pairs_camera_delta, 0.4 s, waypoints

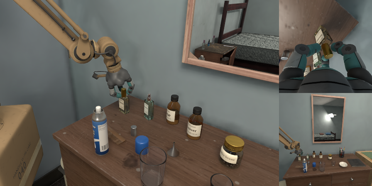R -76 -8 921, 21 76 62, 62 -59 51, 31, tips 0 -25 118, 23 13 119, -23 13 119. Camera 501, 1 -90 -43

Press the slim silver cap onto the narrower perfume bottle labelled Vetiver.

position x=+0 y=-18 z=-9 grip=+3 thumb thumb_x=+0 thumb_y=-2 thumb_z=+1 index index_x=+1 index_y=+0 index_z=+0 middle middle_x=-1 middle_y=+1 middle_z=+0
